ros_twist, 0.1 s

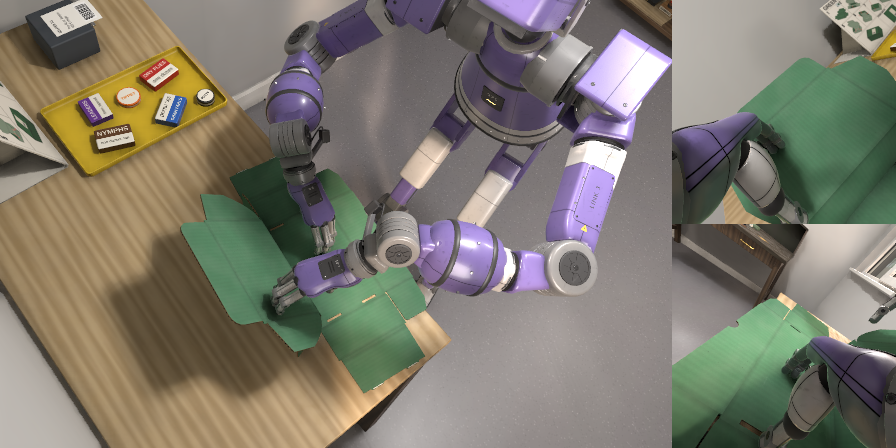R 440 -123 17, 1 1 -100, 31 95 1, 81, tips 16 -2 124, 21 93 126, 4 95 125, -13 97 122. L 617 -13 148, 13 -9 -99, -82 55 -16, 83, tips 15 2 124, 21 -96 125, 4 -96 125, -13 -98 122. Base. Camera 1014 217 1201, -45 -23 -87, -64 76 13

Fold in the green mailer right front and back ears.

right_twist: {linear: {x: 0.000, y: 0.000, z: 0.000}, angular: {x: 0.00, y: 0.00, z: 0.00}}
right_gripper: {position: 0.066}
right_thumb: {thumb_x: 0.000, thumb_y: -0.011, thumb_z: 0.004}
right_index: {index_x: 0.000, index_y: 0.010, index_z: 0.000}
right_middle: {middle_x: -0.010, middle_y: 0.011, middle_z: -0.007}
right_ring: {ring_x: 0.000, ring_y: 0.000, ring_z: 0.000}
left_twist: {linear: {x: -0.130, y: 0.042, z: -0.003}, angular: {x: -0.15, y: -0.25, z: 0.09}}
left_gripper: {position: 0.083}
left_thumb: {thumb_x: 0.000, thumb_y: 0.000, thumb_z: 0.000}
left_index: {index_x: 0.000, index_y: 0.000, index_z: 0.000}
left_middle: {middle_x: 0.000, middle_y: 0.000, middle_z: 0.000}
left_ring: {ring_x: 0.003, ring_y: 0.016, ring_z: 0.001}
cmd_vel: {linear: {x: 0.000, y: 0.000}, angular: {z: 0.00}}
